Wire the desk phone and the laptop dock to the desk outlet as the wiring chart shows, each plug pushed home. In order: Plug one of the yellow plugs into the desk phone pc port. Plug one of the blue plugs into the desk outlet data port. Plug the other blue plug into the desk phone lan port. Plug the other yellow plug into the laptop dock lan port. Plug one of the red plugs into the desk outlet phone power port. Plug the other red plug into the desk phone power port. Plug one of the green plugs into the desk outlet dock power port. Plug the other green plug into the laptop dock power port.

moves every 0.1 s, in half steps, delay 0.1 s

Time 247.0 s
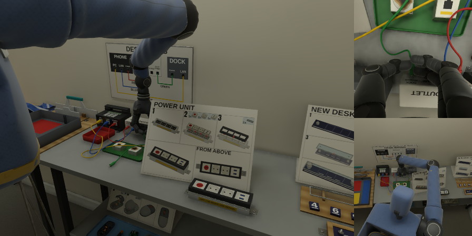C522 R461639540498600495410500543000t500486659i515503660m485511660e502501456

hold
R501498507
hold
R503498511
R506500514
R507500518
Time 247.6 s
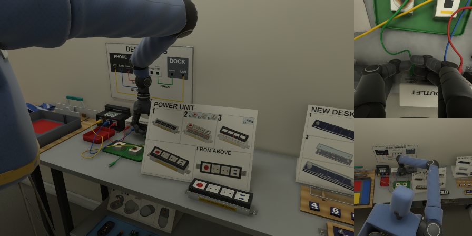C522 R462639541497600495410500543000t500486659i515503660m485511660e501501457

R507498518
hold
hold
R501498507
R497498497499500499500
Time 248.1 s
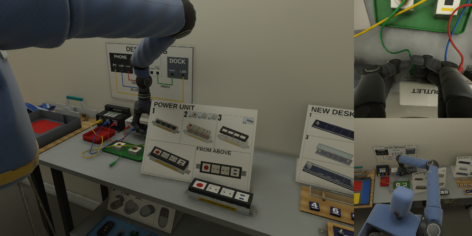C522 R462639541497600495410500543000t500486659i515503660m485511660e500501457

R499498499493500501500
R499496504490498504500
R501498507501498499500
R503500508514500494500
R504500510508500497500
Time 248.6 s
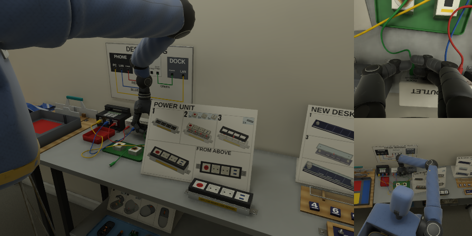C522 R462639541498600496409500542000t500486659i515503660m485511660e501501456

R504498513499500501500
R503498514496500501500
hold
R504498513
hold
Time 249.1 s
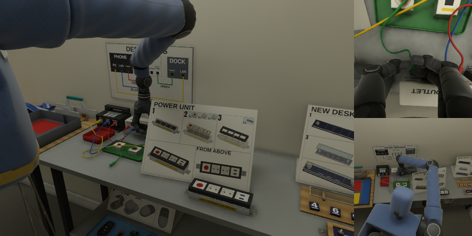C522 R462639541498600495409500542000t500486659i515503660m485511660e501502457

R503498511
R500498503
R497498497
R499498501493500501500
R500496506490500504500
R500498508500500500500
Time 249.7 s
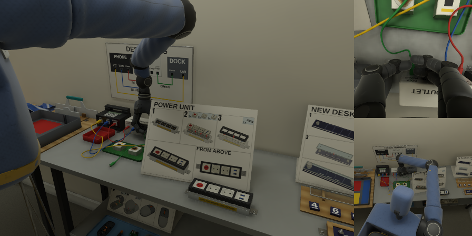C522 R462639541497600492409501542000t500486659i515503660m485511660e500502457

R504500510514500494500
R506500511510500496500
R506498514499500501500
R504498516
hold
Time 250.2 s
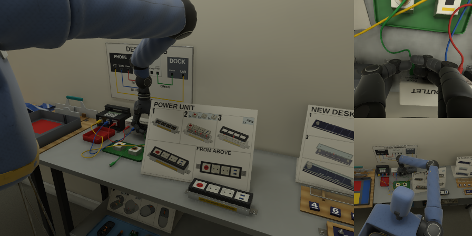C522 R462639541498600495410500543000t500486659i515503660m485511660e501502457

hold
R500498506
R497498497
R493498487
R489498480
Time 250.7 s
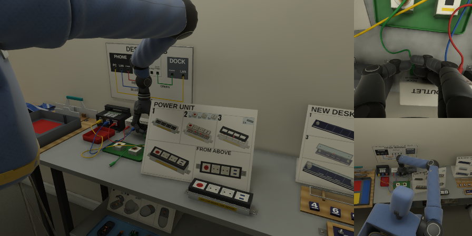C522 R462639541498600495410500543000t500486659i515503660m485511660e502502456

hold
R491496486
hold
R499498499
hold
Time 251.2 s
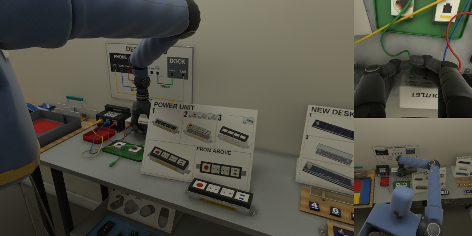C522 R460638538498600495410500543000t500486659i515503660m485511660e503501455

hold
R500498497503500497500
R499498496507500496500
R499498499
R501498501504500499500
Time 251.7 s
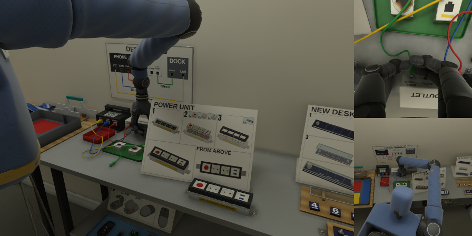C522 R461639538499600498409500543000t500486659i515503660m485511660e504501454

R501498504
R503498506
hold
Rt500515490m500487493
hold
hold
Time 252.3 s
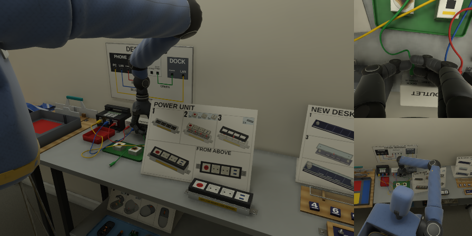C522 R461639539500600499409500542000t500486659i515503660m485511660e505501454

hold
R499498504500504500500
R499498507500508500500e492502506
R500498508
R503498511
R506498514
R509498517
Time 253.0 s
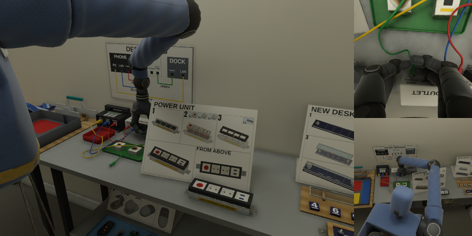C522 R461639540500600499411500545000t500486659i515503660m485511660e504501455

R507498515
hold
R504498510500502500500
hold
hold
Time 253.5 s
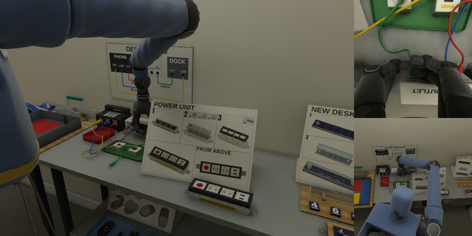C522 R462639541499600499411500546000t500486659i515503660m485511660e503502455

R501498504
R497498497
R494498492
R491498486
hold
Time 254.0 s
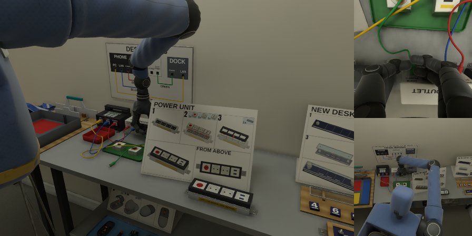C522 R462639541500600499411500546000t500486659i515503660m485511660e504501455

R494496489500498500500
hold
hold
hold
R494502483518498490500
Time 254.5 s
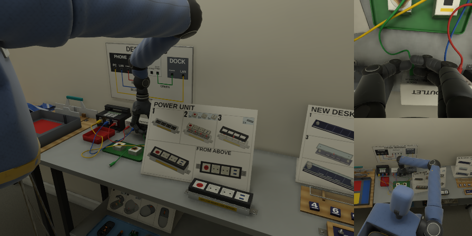C522 R461639540499600499411500545000t500486660i515502660m485511660e504501454

R490506476534494483500
R493502479525496488500
R499496496
R501498507
R500500508
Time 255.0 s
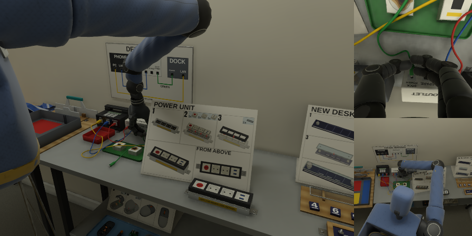C522 R460639537507599515410500543000t500486660i515502660m485511660e511500450

hold
hold
hold
hold
R497498494
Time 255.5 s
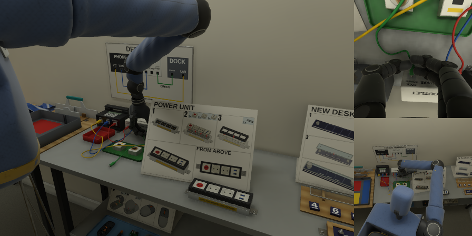C522 R461639538507599515410500543000t500486660i515502659m485511660e510500450

R494498492
R493498490e501494499
R493498490e500494500
R496496493490500504500e490502510
R499494499479500510500e479508519
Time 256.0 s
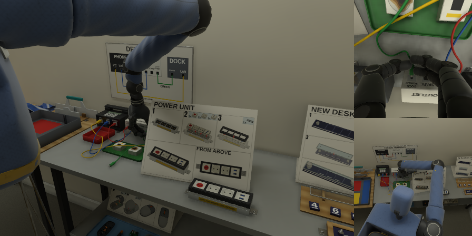C522 R460639536507599514410500543000t500486660i515502659m485511660e510499450

R500492503480500509500
R499492504490500504500
R496498499496500501500
hold
hold
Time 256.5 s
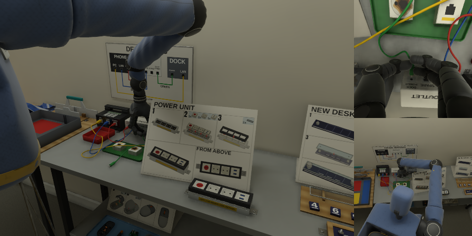C522 R460639536502600503410500543000t500486660i515502659m485511660e507499452

hold
R500498506499500501500
R502498513
R503498511
R501498507
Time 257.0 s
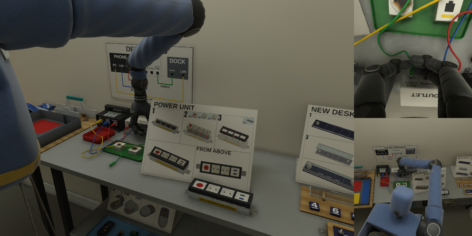C522 R460639538501600502410500543000t500486660i515502659m485511660e506500453

R503498506
R503498506
hold
hold
hold
R500498503
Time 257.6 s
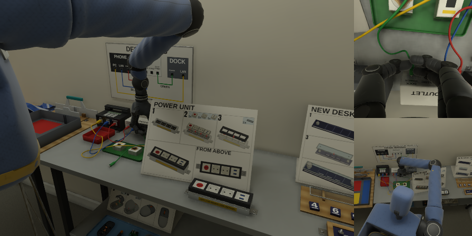C522 R461639539501600502410500543000t500486660i515502659m485511660e506500453

R501498504
R501498507
R504496510
R506496514
R507498518
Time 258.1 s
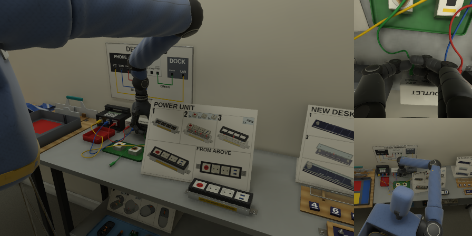C522 R461639540501600502410500543000t500486660i515502659m485511660e505500454

hold
hold
hold
R501498504
R499498501
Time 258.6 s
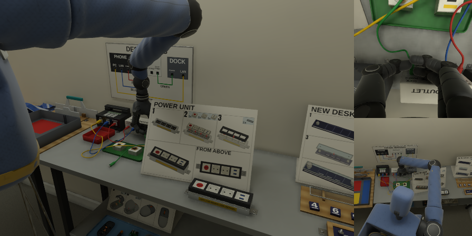C522 R462639541501600502410500543000t500486660i515502659m485511660e505501454

R499498499
R497498497
hold
hold
R499498501
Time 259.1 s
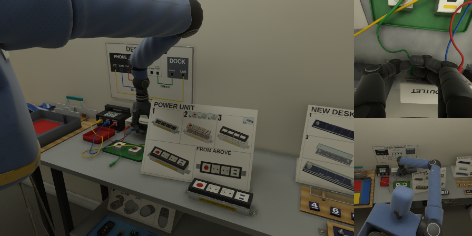C522 R462639541501600502410500543000t500486660i515502659m485511660e505500454

hold
Rt500511493i500497497m500492496
Rt500501497i500508500m500501498
Rt500494500i500515501m500507500
Rt500493500i500516501m500508500
Rt500493500m500508500
